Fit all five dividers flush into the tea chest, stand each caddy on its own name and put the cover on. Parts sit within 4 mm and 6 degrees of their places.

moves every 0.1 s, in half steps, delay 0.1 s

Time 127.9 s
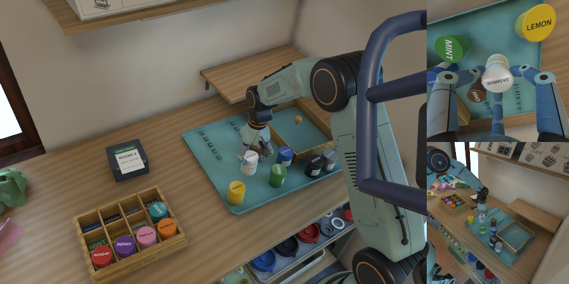C545 R543710448500600500403500526046t500468646i526516646m474516645e569591386

R450442466
R423474452
R411494444
R408498441
R413500441
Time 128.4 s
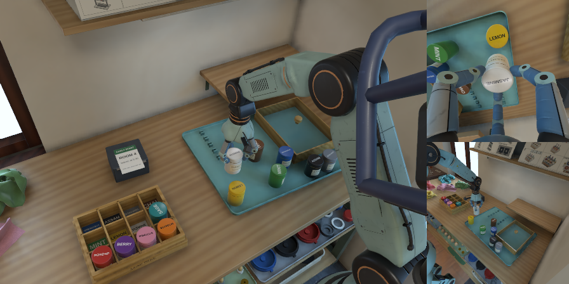C545 R526702437500600500403500526046t500468645i526516646m474516645e564587378

R412500442
R408500441
R410500442
R410498442
R408500441497500501500
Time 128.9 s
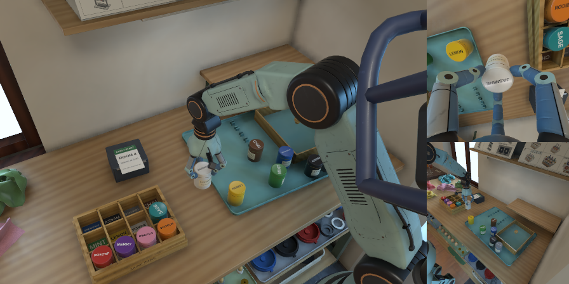C545 R502702421501600500403501526046t500468645i526516646m474516645e554588372

R410500442
R412500442
R410500442
R410498442
R414500443
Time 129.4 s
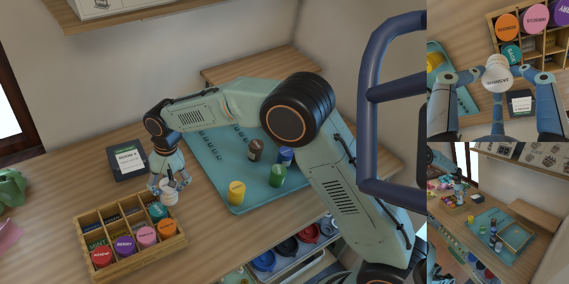C545 R477702405501600500403501526046t500468645i526516646m474516645e542593366

R420500448
R434502457i466478479
R451506467
R472512480
R487514494
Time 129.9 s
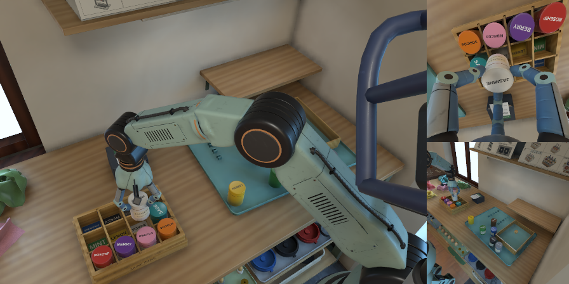C545 R459703393501600500403501526046t500468646i527515646m474516645e530602361

R496510498
hold
hold
hold
R499506502
R499516502497502501500
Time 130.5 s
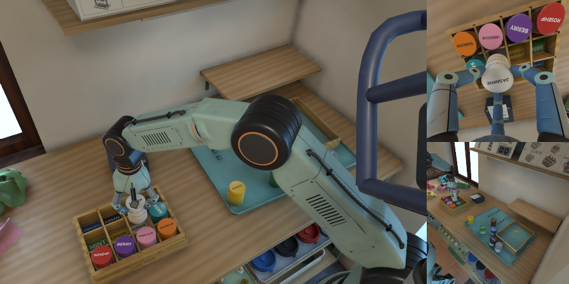C545 R459705393500600499403500526046t500468646i527515646m474516645e530602361

R499526502
R502534501
R500536500
R500536500
R500550500
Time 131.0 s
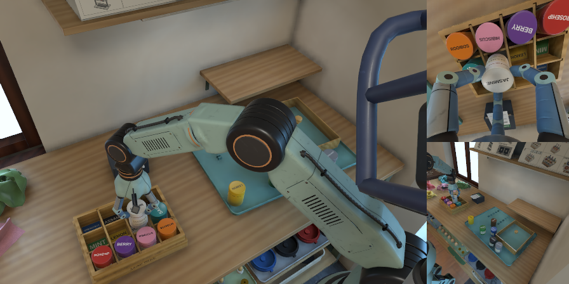C545 R459712393500600498404501527046t500468646i527515646m474516645e528606362

R499564502
R499552502
R500530500
R501514498i466478479m533479479
hold
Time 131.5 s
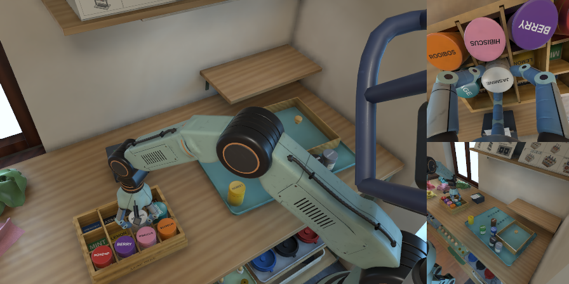C545 R459725393500600498404501527046t500468646i527515646m474516645e524612364

R500502500
hold
Rt500523491i473482486m526483486
Rt500508498i490493497m510494497
R500500500t500499500i501500500m499500500
Rt500497500i502501500m497501500
R500500500t500495500i504502500m496502500
R502490501t500493500i506504500m493504500
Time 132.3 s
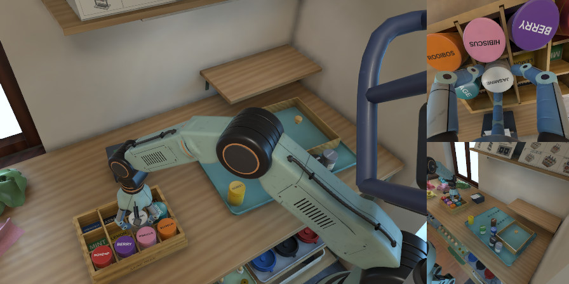C545 R459725393500600498404500527053t500465646i530517646m471517646e524612364

R504476502i506504500
R521460507t500497501m496502501
R543454517
R570464530
R588484538501500498500
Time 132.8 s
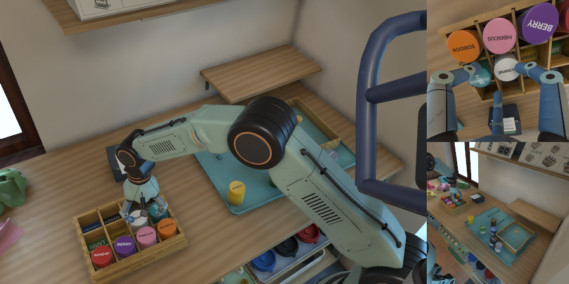C545 R468716396499600498404500527065t500459647i535521646m465520647e532603365

R597496542
R597500542
R597500542
R600500541
R600500541503500499500
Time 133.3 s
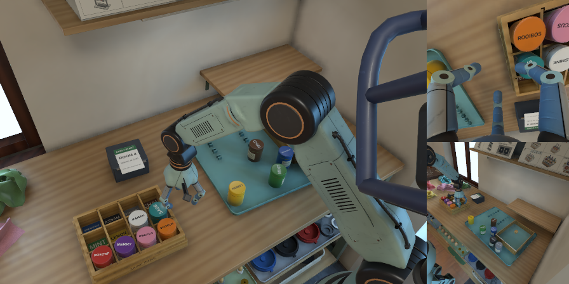C545 R492715407500600499404500527065t500459647i536521646m465520647e543594369

R597500542
R599500543
R598502540
R596500539
R586502537
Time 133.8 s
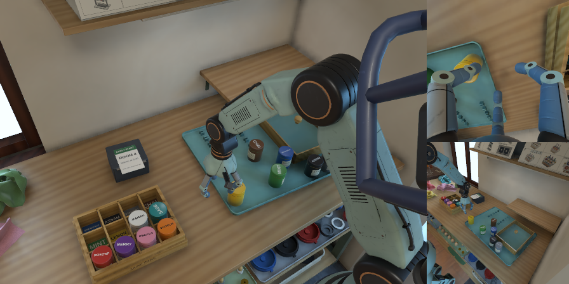C545 R521715419499600500404499527065t500459647i536521646m465520647e558587374

R572510530
R551518523
R525520512
R507518503
R502512501
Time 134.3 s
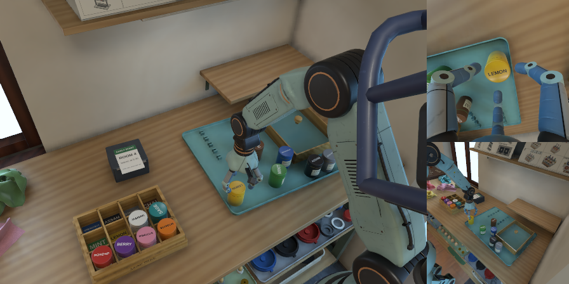C545 R533719425500600499404500527065t500459647i536521646m465520647e563587378

hold
hold
hold
R498506499t500505500i496498501m504497500
R499514502
R499522502t500505500i496497500m505497500
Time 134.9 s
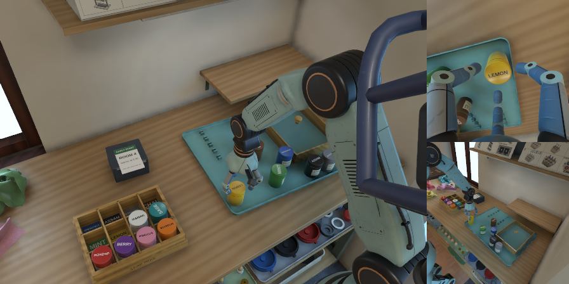C545 R533720425500600500404500527064t500460647i535521646m466520647e562588379

R499526502t500505500i495497500m505498500
R500522500t500505500i495497500m505498500
R500512500t500505500m505498500
R500506500t500501500i499499500m501499500
Rt500512496i485491494m515491494
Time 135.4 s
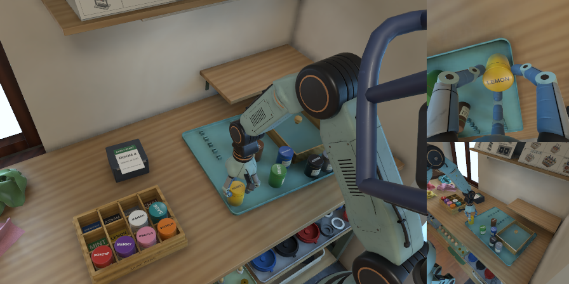C545 R533725425500600500404500527050t500467647i529517647m472517647e560592382

Rt500524490i471483485m528483485
Rt500532484i462478476m537478475
Rm536478477
R500496500
R500486500i464478477
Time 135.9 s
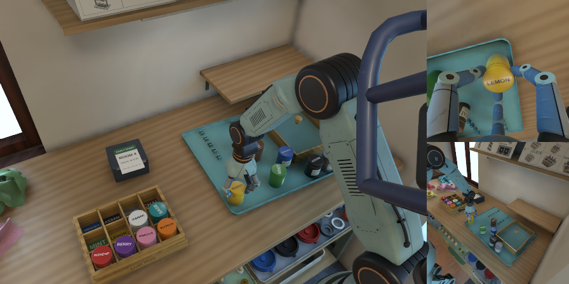C545 R533726425500600500404500527046t500470646i527517646m474516646e560592382

R500468500t500530486
R500440500
R499418497
R486408492
R467418485
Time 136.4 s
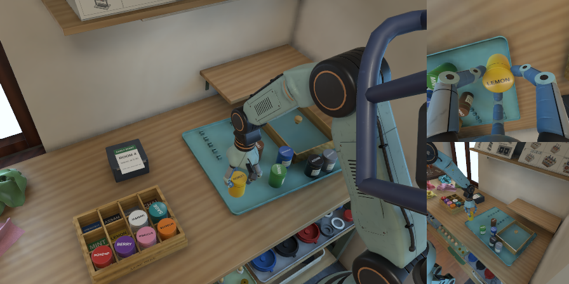C545 R532711425500600500404500527046t500470646i527517646m474516646e564585376

R436446471
R411480459
R397496455
R395498455
R398500454
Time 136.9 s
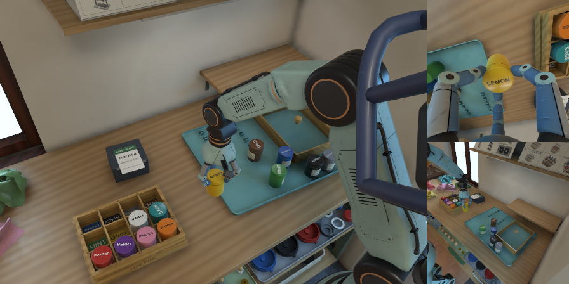C545 R511701415501600500404501527046t500470646i527517646m474516646e560582367

R396500453
R397500455
R396500453
R398500454
R399500456
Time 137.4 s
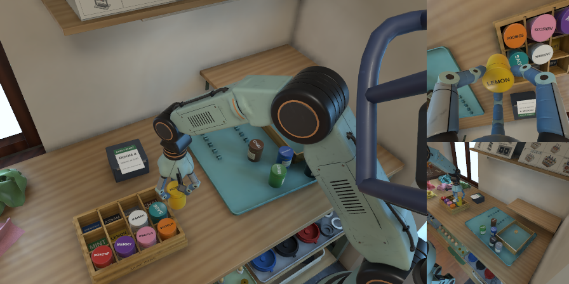C545 R481701401501600500404501527046t500470646i527517646m474516646e543591363

R399500456
R398498454
R402498455499500502500
R409500459
R424504465
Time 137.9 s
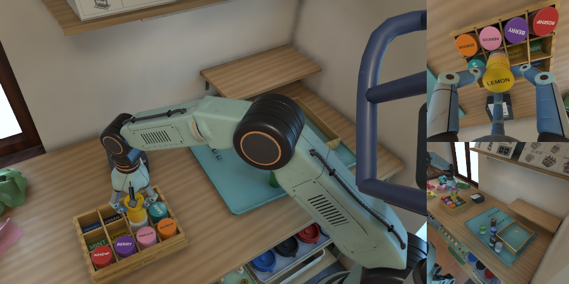C545 R456701390501600500404501527046t500470646i527517646m474516646e531601360

R440506473
R465510486
R485514495
R496510498
hold
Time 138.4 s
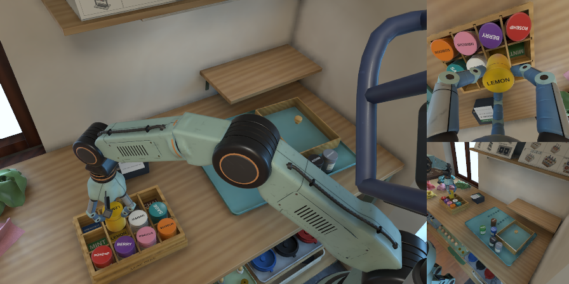C545 R445704385500600500404500527046t500470646i527517646m474516646e522611357

hold
hold
R501508503
R501516503
R502526501i465477477
R500534500
